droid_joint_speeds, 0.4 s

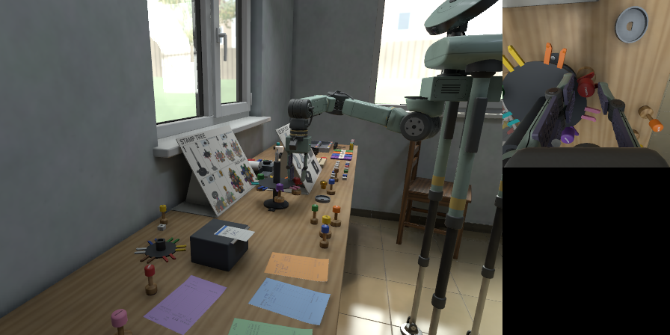R joints 31 101 -88 110 -79 88 -6, 648 198 115, 0 0 -100, -100 8 0, 34. Torso joints 618. Base. Camera 460 1304 436, 31 -92 -25, -95 -32 0

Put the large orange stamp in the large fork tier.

[-0.04, 0.09, 0.12, 0.00, 0.13, 0.08, 0.07, 0.69, 0.000, 0.000, 0.000, 0.000]
